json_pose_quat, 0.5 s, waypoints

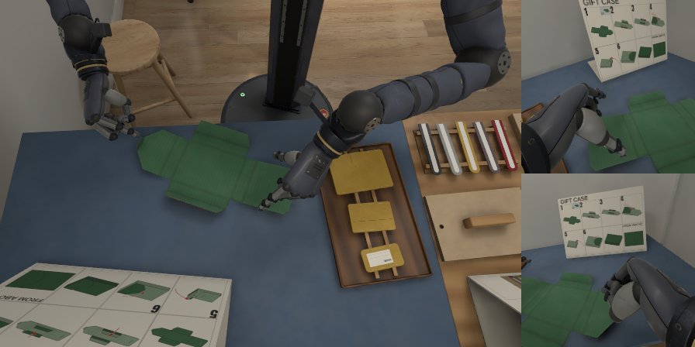R 505 -240 896, 17 70 -69, 99 -12 13, 0, tips 21 44 80, 17 47 124, 6 43 74, -10 40 66, -23 39 60. L 534 75 898, 1 -58 -82, -100 -1 0, 72, tips 15 12 123, 16 -105 124, 6 -43 74, -10 -40 66, -21 -39 60. Base. Camera 751 107 1501, -35 -9 -93, -26 96 1
{"right": {"position": [0.505, -0.240, 0.896], "rotation": [0.213, -0.671, -0.630, -0.328], "gripper": 0.000, "thumb": [0.021, 0.044, 0.080], "index": [0.017, 0.047, 0.124], "middle": [0.006, 0.043, 0.074], "ring": [-0.010, 0.040, 0.066], "little": [-0.023, 0.039, 0.060]}, "left": {"position": [0.534, 0.075, 0.898], "rotation": [0.212, 0.678, -0.670, 0.216], "gripper": 0.072, "thumb": [0.015, 0.012, 0.123], "index": [0.016, -0.105, 0.124], "middle": [0.006, -0.043, 0.074], "ring": [-0.010, -0.040, 0.066], "little": [-0.021, -0.039, 0.060]}, "base": [0.000, 0.000, 0.000]}

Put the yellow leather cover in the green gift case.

{"right": {"position": [0.504, -0.239, 0.897], "thumb": [0.021, 0.045, 0.080], "index": [0.017, 0.048, 0.125]}, "left": {"position": [0.436, 0.242, 0.895], "rotation": [0.173, 0.786, -0.540, 0.248], "thumb": [0.015, 0.013, 0.123], "index": [0.016, -0.106, 0.124]}}
